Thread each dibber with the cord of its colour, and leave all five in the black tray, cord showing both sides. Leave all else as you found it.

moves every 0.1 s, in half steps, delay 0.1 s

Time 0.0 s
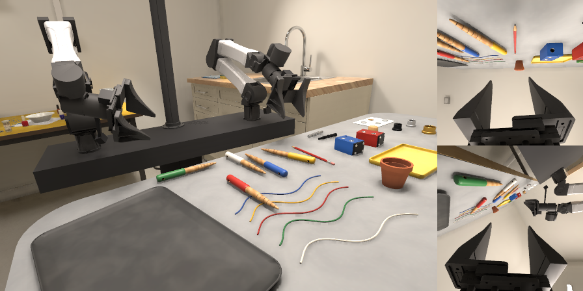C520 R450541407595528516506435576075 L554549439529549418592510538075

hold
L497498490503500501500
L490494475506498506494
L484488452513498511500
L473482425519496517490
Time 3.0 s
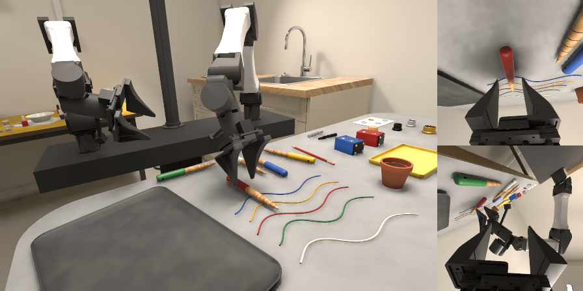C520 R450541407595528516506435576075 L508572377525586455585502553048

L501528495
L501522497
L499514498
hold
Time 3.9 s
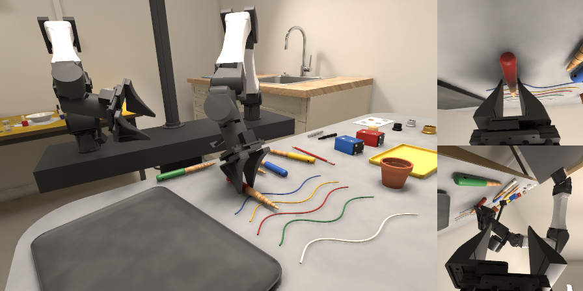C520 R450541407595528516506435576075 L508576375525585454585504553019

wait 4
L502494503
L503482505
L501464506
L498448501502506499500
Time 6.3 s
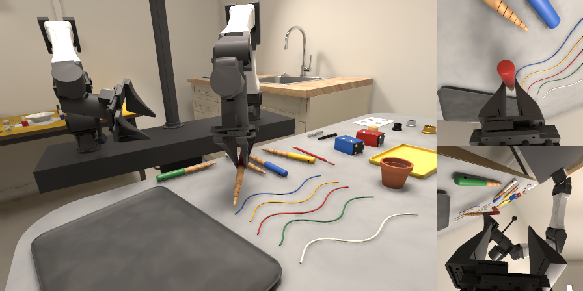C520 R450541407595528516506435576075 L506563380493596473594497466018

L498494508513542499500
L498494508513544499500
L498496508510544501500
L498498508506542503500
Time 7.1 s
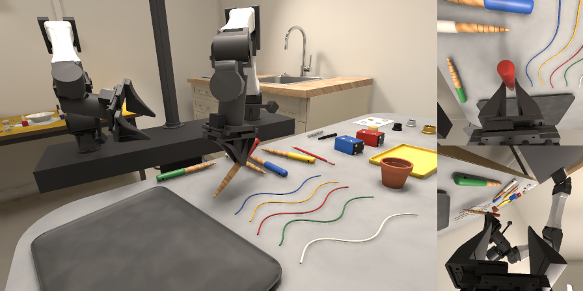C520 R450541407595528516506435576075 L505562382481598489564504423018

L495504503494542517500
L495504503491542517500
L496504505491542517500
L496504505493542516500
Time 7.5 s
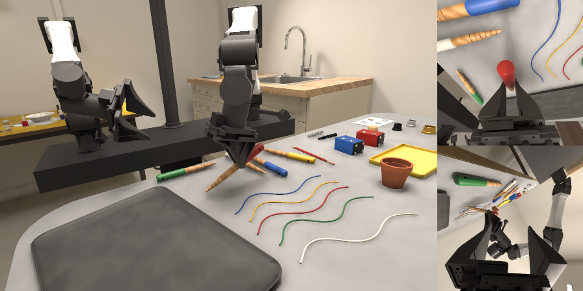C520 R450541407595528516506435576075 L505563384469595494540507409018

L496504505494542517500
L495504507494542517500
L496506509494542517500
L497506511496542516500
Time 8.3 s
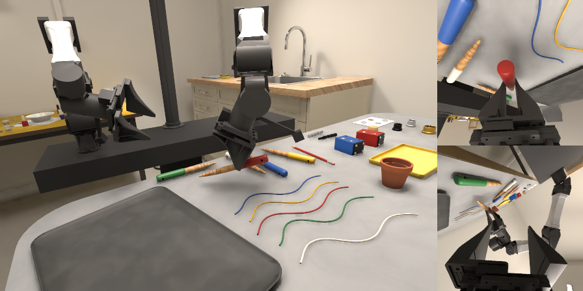C520 R450541407595528516506435576075 L504565386450586509488503401018

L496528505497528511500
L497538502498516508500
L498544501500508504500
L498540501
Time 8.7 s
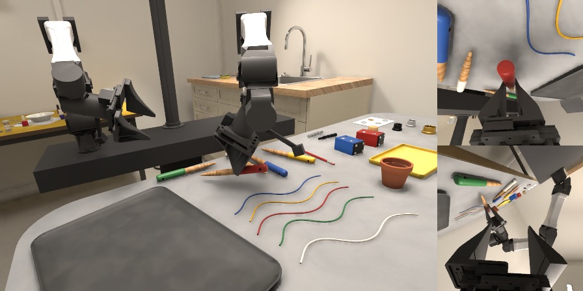C520 R450541407595528516506435576075 L504570387447583516469499405018

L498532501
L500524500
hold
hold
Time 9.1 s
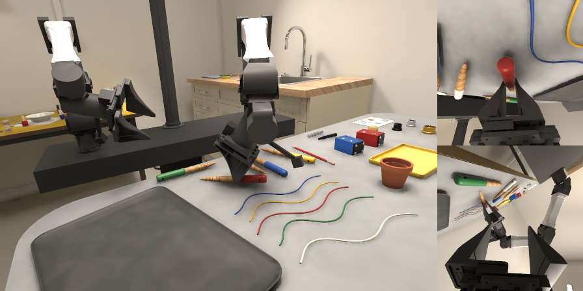C520 R450541407595528516506435576075 L503575387445582517469499405019

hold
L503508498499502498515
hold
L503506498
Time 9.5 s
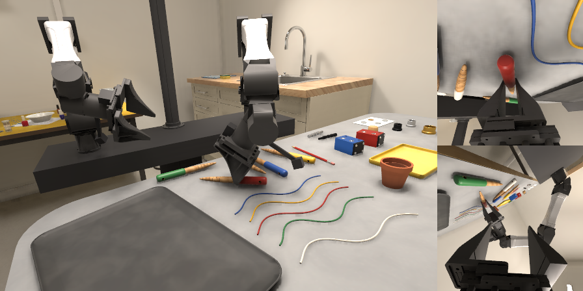C520 R450541407595528516506435576075 L503575388445582517469499405032

hold
hold
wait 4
R512504500499504505497 L503496498
R529510502499508510486 L505486497
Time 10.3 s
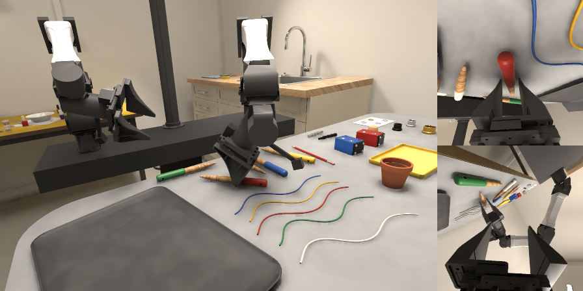C520 R450541407595528516506435576075 L503575388445582518469499405033

R554520501498514520500 L508468498496500498500
R574528504495518528490 L511452498496496498497
R591532505494522534500 L522454499499488498500
R595532505495524535491 L537468497501478497500
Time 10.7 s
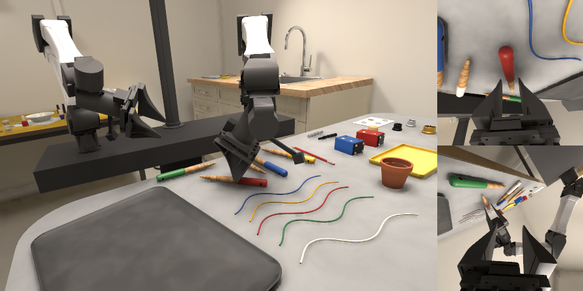C520 R459544408592539509519438576051 L504571387446582516469498405031

R597530504495524535500 L554482497502470496500
R595530505494524534500 L561490497501464495495
R592532507495524535500 L566496499501458495500
R587534507496524537500 L566498499501458495500
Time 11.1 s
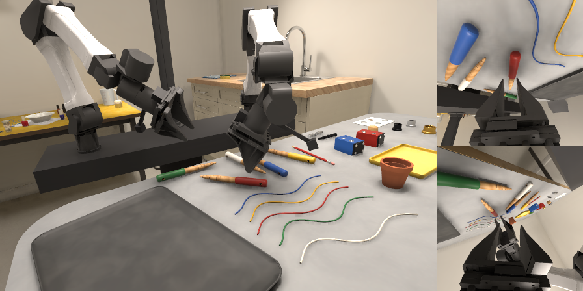C520 R477550408581558494543447574042 L512567387445583508486500401026

R589534506496522537500 L568498498502458496500
R589534506496522537500 L571498499502458496500
R589536506496524537500 L572498500501458495500
R587536507496524537500 L572500500501458495500
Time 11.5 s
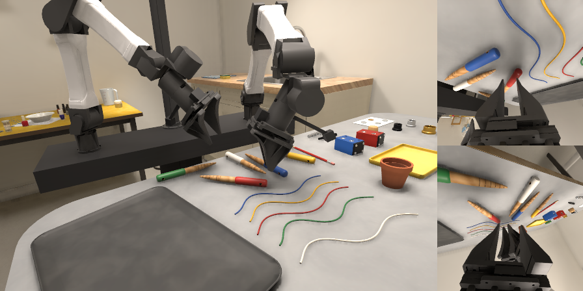C520 R494555409565574481563462567042 L524566386447584494512501401026

R589538506494524538500 L572500500500456496500
R587536507494524538500 L569498500500458496500
R587536507496524537500 L570496501501458495500
R580534507495522535500 L567498501501460495500
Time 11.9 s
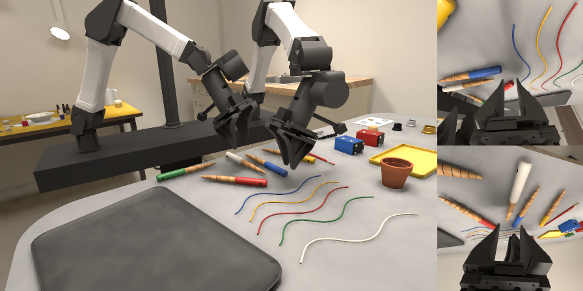C520 R511561410543585470579480558042 L537567387452586481538501408026

R559530506496518530500 L554498501501468497500
R537522504497514523500 L538498501501478497500
R515514503 L521498500
R504508500
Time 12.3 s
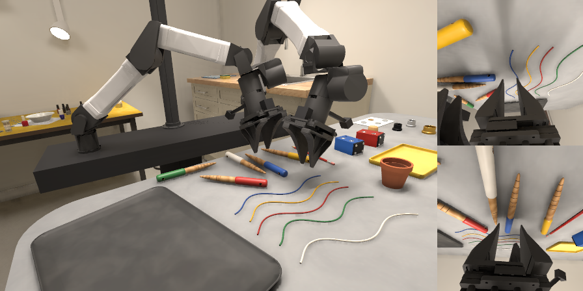C520 R524566411523591465588496548042 L547566387459587473556501417026

L503498498
hold
hold
R496510498
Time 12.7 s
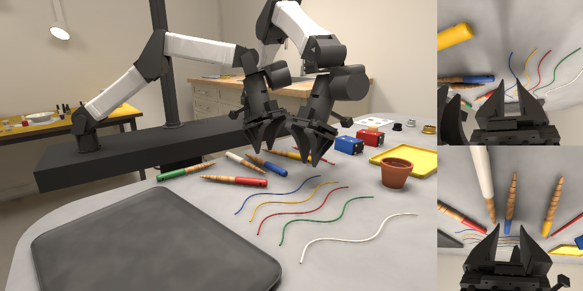C520 R525566411521591464588498547042 L548566387459587473558501418026

R495518496
R495528496498504501500
R499530494499504498500
R500534493498504497500
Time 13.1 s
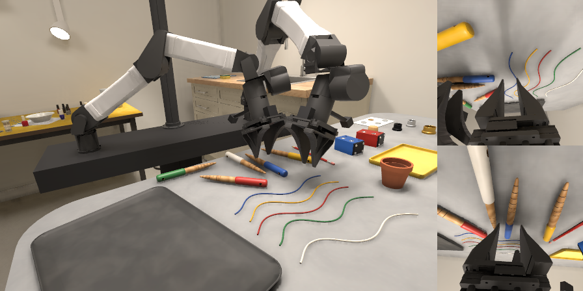C520 R524570411520591464589499546042 L548566387459587473558501418026

R500534496
R502526496
R503516498
R503510498
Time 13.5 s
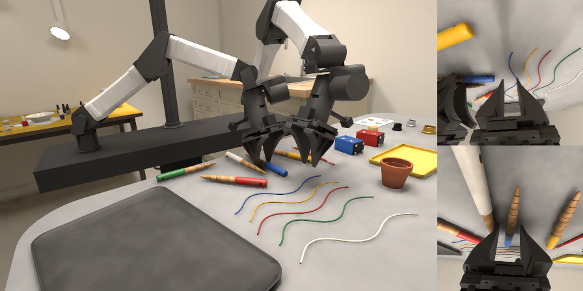C520 R524576411520591464589498546042 L548566387459587473558501418026

R501508497
hold
R501504497498502501460
R501504497498502501460
R498504497498502501463
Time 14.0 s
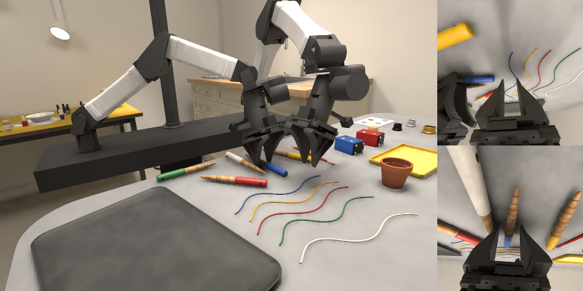C520 R524576411521591464589498546037 L548566387459587473558501418026

hold
hold
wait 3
R495498499
R495488499
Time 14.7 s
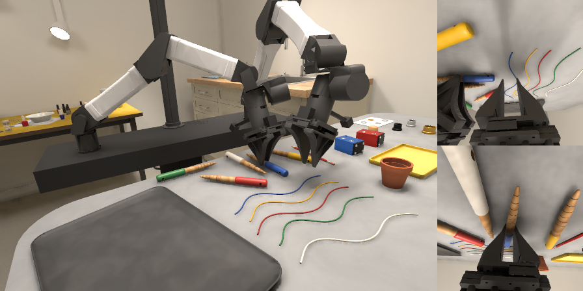C520 R525576411521591464589497545015 L548566387459587473558501418026

R494470497
R491452496
R481438490
R467432482499500498500
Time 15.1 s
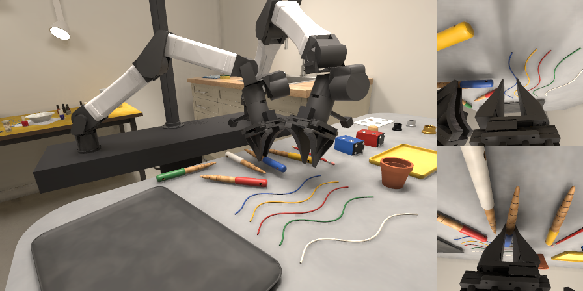C520 R523571411520591464589499545015 L548566387459587473558501418026

R453432474
R446436471
R454446476
R467462482
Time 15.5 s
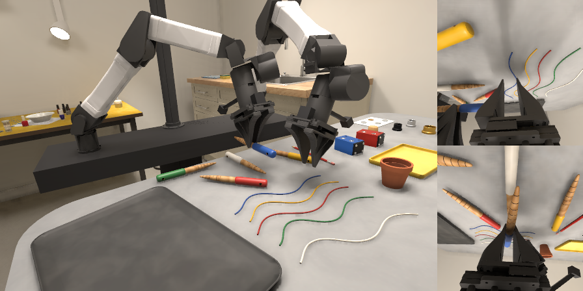C520 R515559406520591463589499545015 L548566387459587473558501418026

R482478489
hold
R500494500
hold
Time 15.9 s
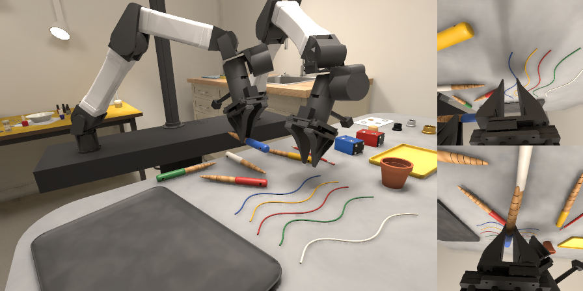C520 R511556404520591463589499545015 L548566387459587473558501418026

hold
L498506497
L494516494498500501500
L491528492498502501500
L488538491498502501500
L489540493498502501500
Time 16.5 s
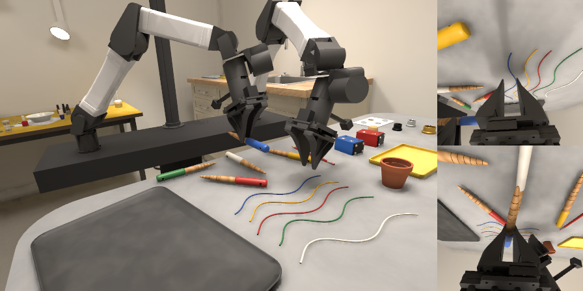C520 R511556404520591463589499545015 L547569386459587472557500418026

L493538495
L496530498
L497522499
L497512499
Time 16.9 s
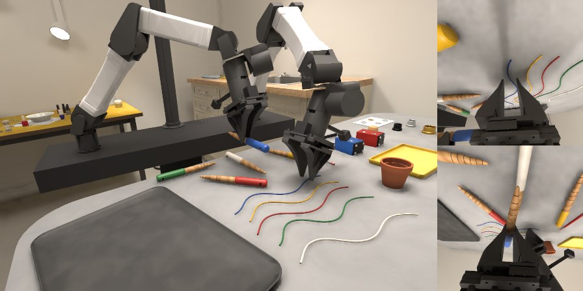C520 R511556404520591463589499545015 L546575385459587472556500417026

L497508499
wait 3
L497508499500500500483
hold
hold
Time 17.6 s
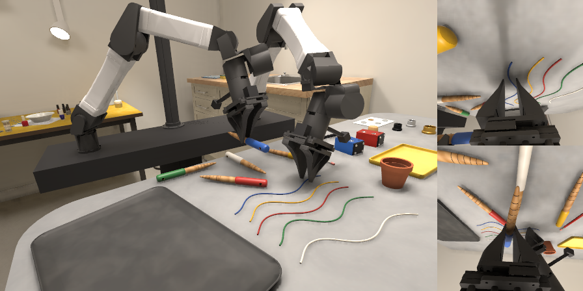C520 R511556404520591463589499545015 L546576385459587472556500417013

hold
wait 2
L500508496498500501497
hold
L501508497500500500497
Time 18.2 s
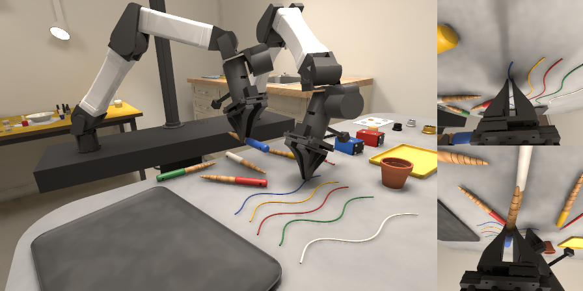C520 R511556404520591463589499545015 L546576385459587472557500418002

hold
L501508497
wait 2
L501502497
L501494497
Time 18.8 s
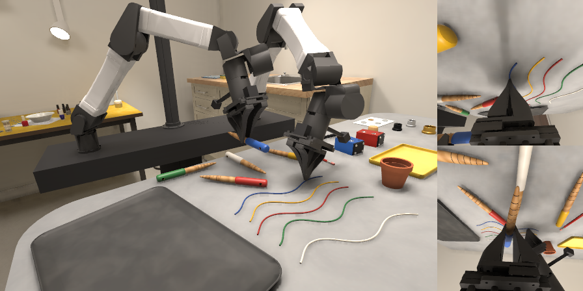C520 R511556404520591463589499545015 L546576385458587472557501418000

L501478497
L499464498
L499450498
L499448498
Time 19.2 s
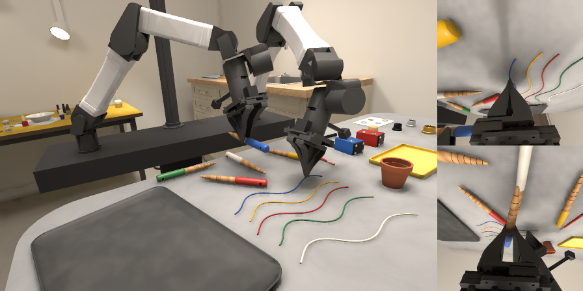C520 R511556404520591463589499545015 L546572385458587472556501417000

L500458500
L499470503
L499482503
L500490500
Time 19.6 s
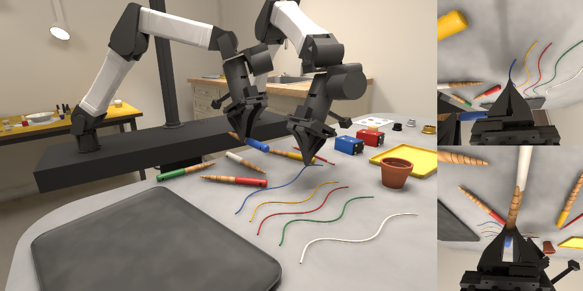C520 R511556404520591463589499545015 L546565385458587472556501417000

hold
hold
hold
hold
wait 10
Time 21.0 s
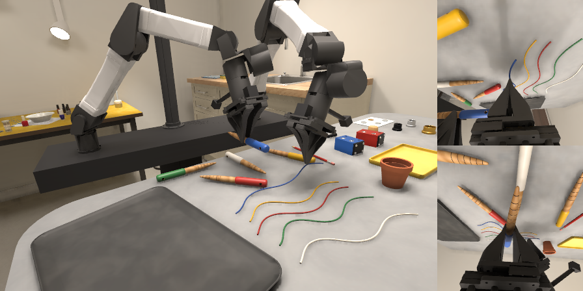C520 R511556404520591463589499545015 L546565385458587472556500417000

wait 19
L500498500500500500500
hold
hold
hold
hold
hold
R505496501501494497500 L498494501501496502500
R509494504501486495500 L496490500504490502500
R518492508499476491500 L493486500509480504500
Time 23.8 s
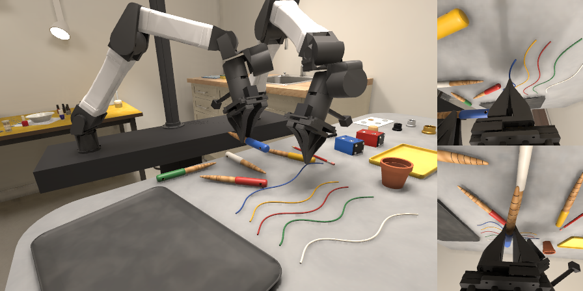C520 R511556404520591463589499546015 L546564385458586472557501418000

R524490509499468487500 L490484499513470506500
R527490507498462485500 L490480499516466507500
R529490514498458485500 L488480500516464507500
R530490513498458485500 L489480502518462508500
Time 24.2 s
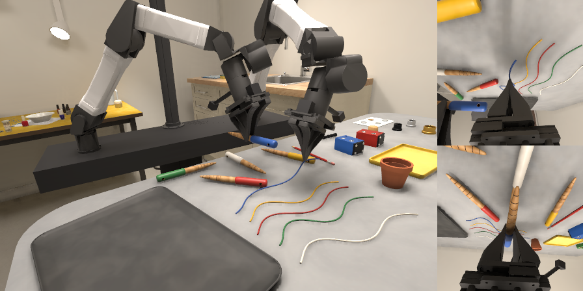C520 R515555406532589468579493561015 L544562384460587471569508428000

R529488511497458483500 L489482502518462508500
R532486512499458482500 L491482501518462508500
R532486512499458482500 L491482501518462508500
R530486513498458485500 L488482500518462508500
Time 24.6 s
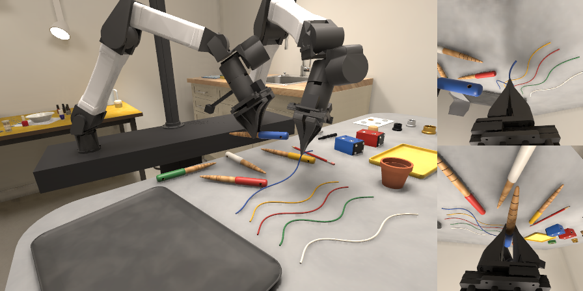C520 R520553408548585478560488579015 L542558384462588471583518448000

R528488512498460485500 L488482500516466507500
R523488508497468488500 L491486501513472506500
R516492504498478489500 L496492500509480504500
hold
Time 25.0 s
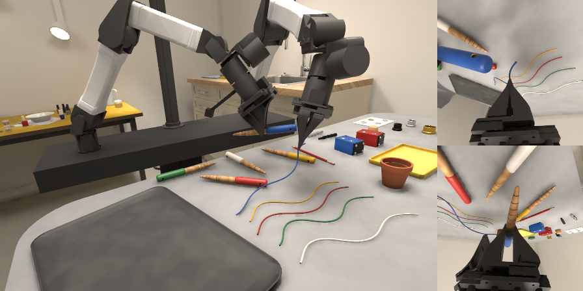C520 R524552410559580490538484591015 L540554384464589471591527469000

L498500501
R504494500
R504494500
hold
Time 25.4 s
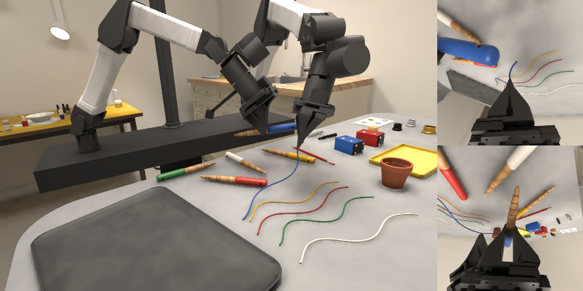C520 R525552410560579492533484593015 L540554384464589471592528473000

hold
L501502502502498499500
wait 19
R513504502500506500500
R524514502500516500500
R534526499501526502500
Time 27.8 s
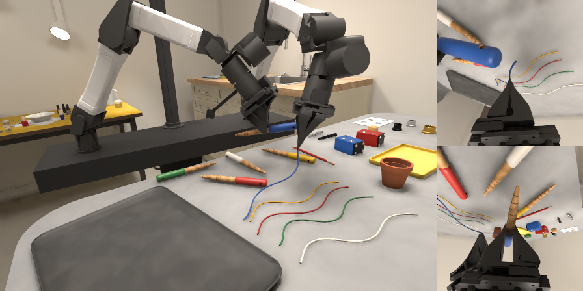C520 R526552410560579491535484592015 L540554384465589472592528473000

R538532501499532503500
R537530500499532503500
R531528498499528503500
R519518493500518500500
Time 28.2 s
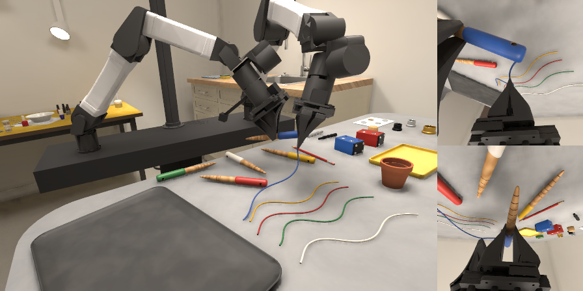C520 R533557410557580480552484584015 L540554384465589472592528473000

R507506489
hold
hold
hold
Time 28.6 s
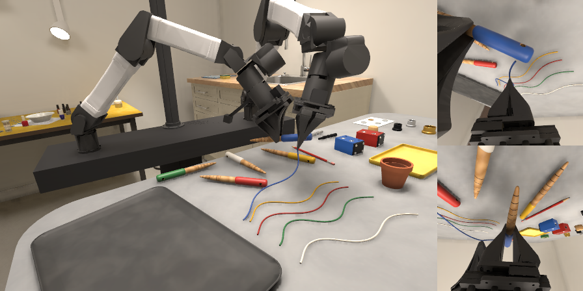C520 R535558409556580477556484581015 L540554384465589472592528473000

hold
hold
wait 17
R492508493
R487514489
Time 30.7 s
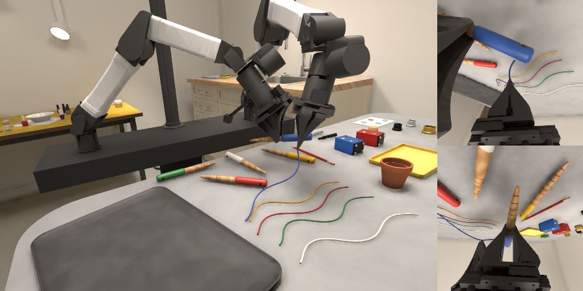C520 R535558409556580477556484581015 L540554384465589472592528473000

R488510491
L500500500
hold
hold
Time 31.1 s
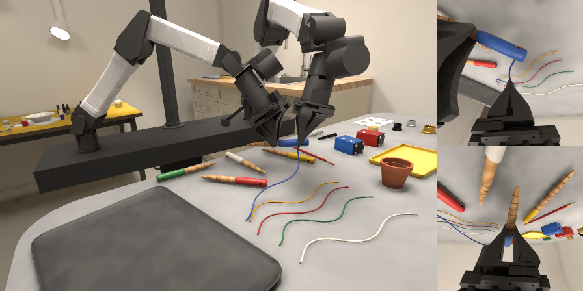C520 R532561408555580477557485581015 L540554384465589472592528473000

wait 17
R505492501499500498500
R506490503
hold
hold
hold
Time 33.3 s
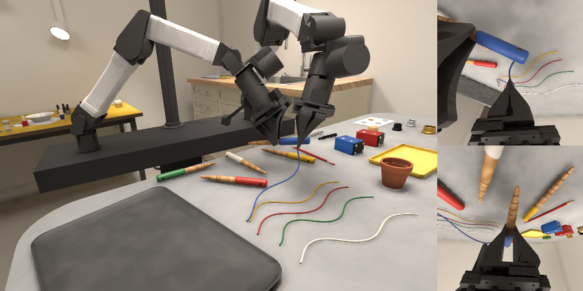C520 R533560408555580477557485581015 L540554384465589472592528473000

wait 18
R500496500
R500492500
R501494497
R499494494
hold
